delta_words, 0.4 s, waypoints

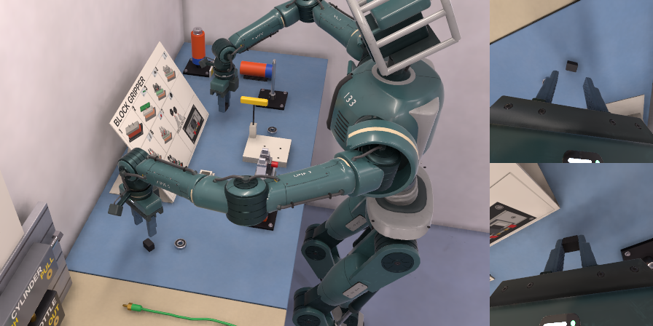R -50 1107 1497, 0 100 0, 41 0 91, 25. L -233 1070 937, 1 100 0, -71 1 71, 46. Base. Camera 1161, 1 67 74, 100 -2 0

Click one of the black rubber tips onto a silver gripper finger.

R left 10 up 52 near 100 ccw 25 close 25 L down 1 B500500500
